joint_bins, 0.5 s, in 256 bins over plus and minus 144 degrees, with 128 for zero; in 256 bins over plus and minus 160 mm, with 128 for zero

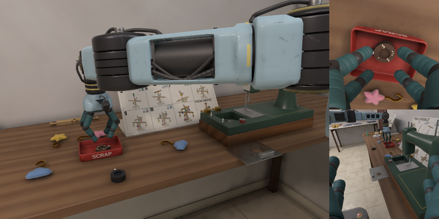R joints -7 44 38 102 -45 99 -147, 369 -336 265, 19 98 -7, 98 -20 -9, 112, tips 19 -66 131, 19 66 131, -19 66 131, -19 -66 131. L joints 83 57 -89 56 89 -84 -79, 546 486 71, 1 0 -100, -20 98 0, 31, tips 18 24 131, 19 -22 131, -19 -23 131, -19 23 131. Torso joints 613. Camera -162 516 370, 90 -31 -31, -33 -94 -2

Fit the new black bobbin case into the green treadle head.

128 128 128 128 128 128 128 255 128 128 128 128 128 128 128 128 128 128 128 128 128 145 131 154 126 126 177 75 128 128 128 128 128 128 128 128 128 128 128 128 128
